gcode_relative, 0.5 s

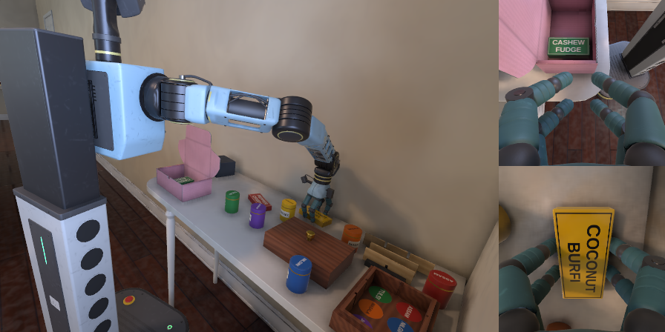R 448 -550 777, 0 1 -100, 89 -45 0, 49, tips 19 -31 131, 19 34 131, -19 34 131, -19 -32 131. L 371 186 927, -20 -61 -77, -95 31 0, 20, tips 19 18 131, 19 -18 131, -19 -18 131, -19 18 131. Base. Camera -398 -661 1217, 86 41 -32, 46 -88 10

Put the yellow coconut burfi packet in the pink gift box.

T1 G91 G1 X-10.7 Y7.5 Z61.5 A0.0 B0.0 C0.0 S34.3
T2 G91 G1 X0.0 Y0.0 Z0.0 A0.0 B0.0 C0.0 S20.2
